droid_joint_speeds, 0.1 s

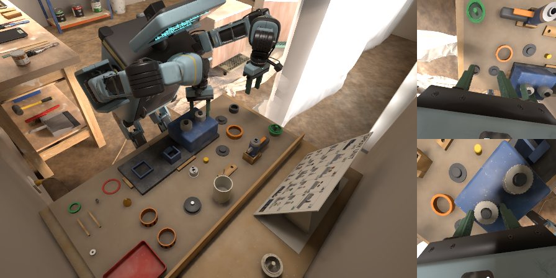R joints 149 1 -101 117 -74 81 -35, 337 22 134, 22 -15 -96, -57 -82 0, 57. L joints 150 46 -99 107 115 -97 56, 457 218 236, 1 0 -100, -9 -100 0, 51. Torso joints 394. Base. Camera 874 -552 835, -43 52 -74, 73 68 5

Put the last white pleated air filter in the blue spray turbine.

[0.00, 0.00, -0.01, 0.00, -0.01, -0.01, 0.00, 0.42, 0.00, 0.00, 0.00, 0.00, 0.00, 0.00, 0.00, 0.54, 0.001, 0.000, 0.000, 0.00]
